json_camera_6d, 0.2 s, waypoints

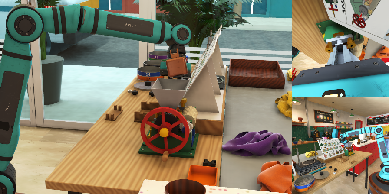R 103 -5 1600, -8 99 -7, 98 6 -18, 17. Base. Camera 1414, 1 -96 -30
{"arm": {"position": [0.103, -0.005, 1.600], "rotation": [0.176, 0.087, 0.981, 0.981, 0.061, -0.182], "gripper": 0.017}, "base": [0.000, 0.000, 0.000]}

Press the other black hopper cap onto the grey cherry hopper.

{"arm": {"position": [0.103, -0.006, 1.599], "rotation": [0.172, 0.072, 0.982, 0.982, 0.063, -0.177], "gripper": 0.027}, "base": [0.000, 0.000, 0.000]}
